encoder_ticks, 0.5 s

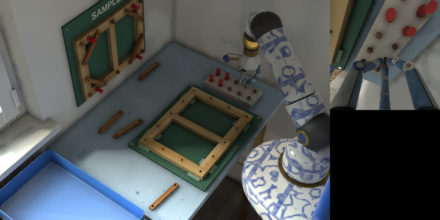R joints 24 55 -28 87 32 46 22, 454 -355 52, 1 0 -100, 6 -100 0, 9, tips 0 -12 146, 10 6 146, -13 7 145. Torso joints 550. Base. Camera -116 966 1352, 41 -55 -72, -80 -59 0
2319,2671,1735,3040,2416,2566,2301,9,0,-12,146,10,6,146,-13,7,145,550,0,0,2048

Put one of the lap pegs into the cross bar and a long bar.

2184,2613,1752,3118,2386,2536,2335,0,0,0,140,-5,-4,137,2,-1,137,550,0,0,2048
